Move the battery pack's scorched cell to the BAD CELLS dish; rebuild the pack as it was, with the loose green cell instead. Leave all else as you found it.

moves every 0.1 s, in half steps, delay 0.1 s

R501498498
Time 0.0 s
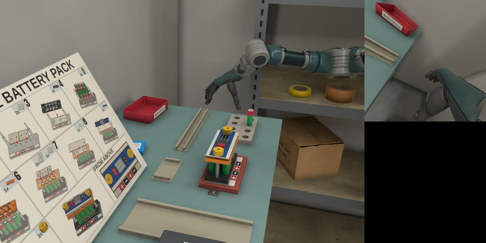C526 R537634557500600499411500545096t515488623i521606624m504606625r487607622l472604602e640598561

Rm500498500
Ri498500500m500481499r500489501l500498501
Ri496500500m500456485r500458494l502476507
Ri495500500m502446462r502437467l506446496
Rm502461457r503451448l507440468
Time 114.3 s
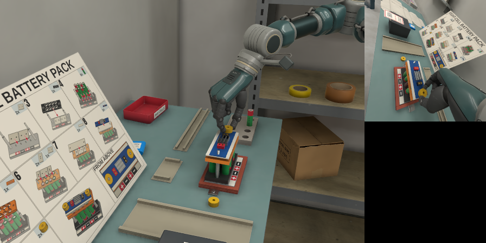C526 R528604454500600500419500441007t515531623i516563625m506544565r490540558l479540553e618546509

R502500496500404500500
R502500496499392498500m500501498r500501499l500501499
R502500496500382500500
R502500496500378500500
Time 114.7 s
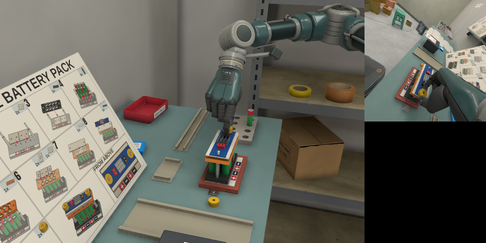C526 R528604454500600500475500403008t515531623i516563625m506544563r490541557l478541551e608553509

R502498496500378500500t502511497r499502499e397502468
R503498498502380499500e396490459
R502498499502380499500e405484455
R502498499502380499500
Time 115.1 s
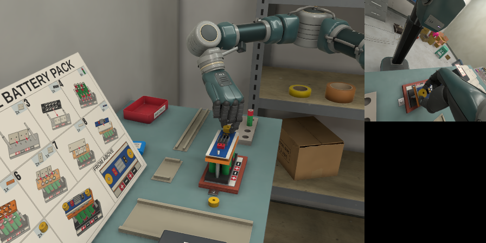C526 R528604454500600500564500423008t515531624i516562625m506545562r490543556l478541551e584553501

R502498499502380499500e425474452
R502498499502380499500e440438449
R502498499502380499500e449418445
R502498499502380499500e464422449
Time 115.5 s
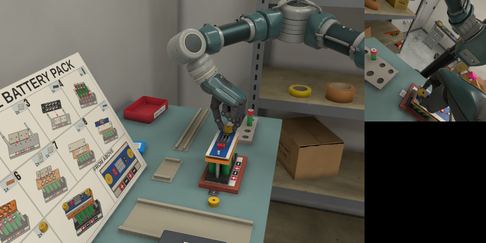C526 R528604454500600500600500497008t516531624i516562625m506545562r490543556l478541551e571543491

R502498499500394500500e478448464
R502498499499416498500
R501498497499446498500
R501498497500474500500
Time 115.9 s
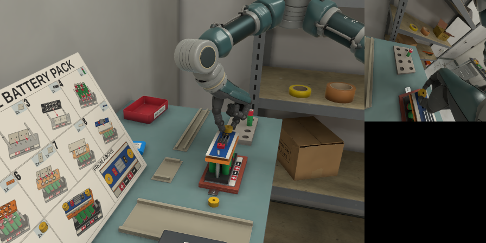C526 R528604454500600500586500552008t516530624i516562625m506545562r490543556l478541551e569536486

hold
hold
R501498497500504500500t501509498i501491498
R501498497500506500500t500503499i500497499
